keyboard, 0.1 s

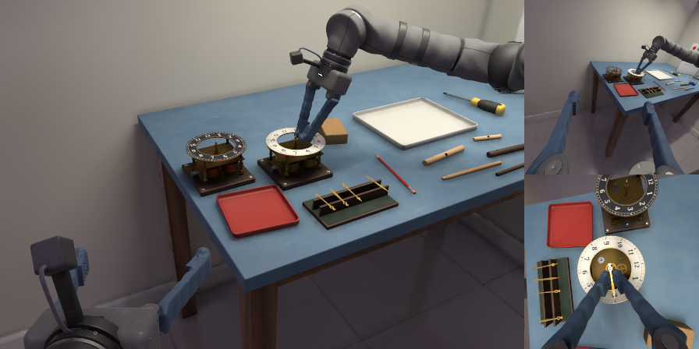R 96 487 944, -36 92 -18, -45 0 89, 3. L -136 362 386, 2 26 97, 100 -1 -2, 124. Camera 578, 0 53 85, 100 0 0

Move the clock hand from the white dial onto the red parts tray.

R> r3 x3
